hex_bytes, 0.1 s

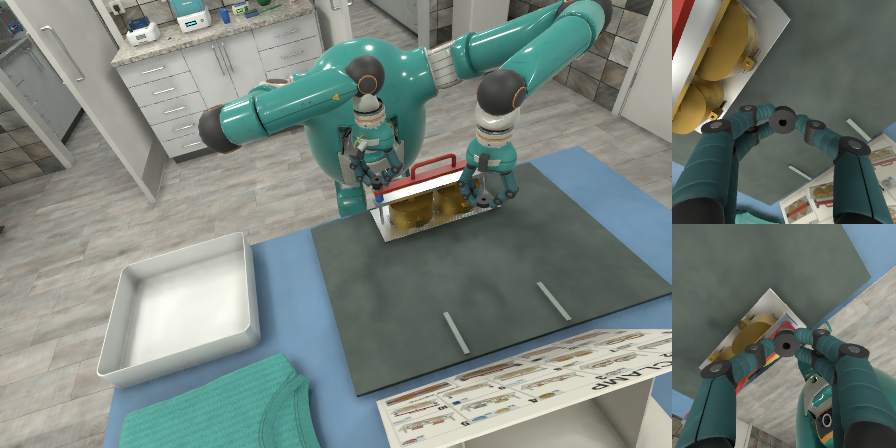R 2 514 650, 0 100 1, -89 0 46, 19, tips 0 -18 145, 12 19 146, -12 19 146. L 213 546 571, -1 100 0, 78 1 -63, 19, tips 0 19 144, 12 -18 146, -12 -17 146. Base. Camera 686, -13 70 71, 98 18 0

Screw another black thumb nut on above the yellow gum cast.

800800800800800800F6C80080080080080080080080080093F7D97687F9810603F68800800800800800800800800800800800800
